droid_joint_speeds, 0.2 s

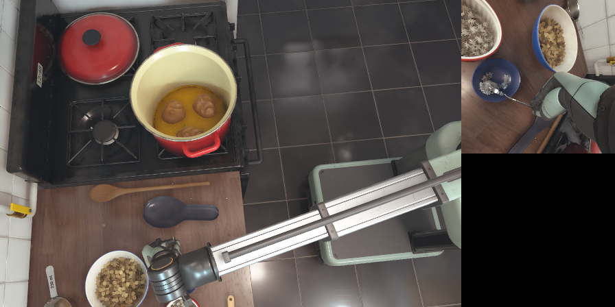R joints -14 88 220 220 -24 -81 0, 880 117 56, -40 -47 -79, 89 2 -46, 0, tips 14 40 124, 24 50 126, 5 52 125, -11 43 56. Torso joints 700. Camera 739 177 1059, -4 -29 -96, -100 10 1

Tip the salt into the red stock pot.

[0.10, 0.00, 0.027, 0.027, 0.27, -0.41, 0.29, 1.00, 0.000, 0.000, 0.000, 0.000, 0.000, 0.000, 0.000, 0.000, 0.000, 0.000, 0.000, 0.000, 0.000]
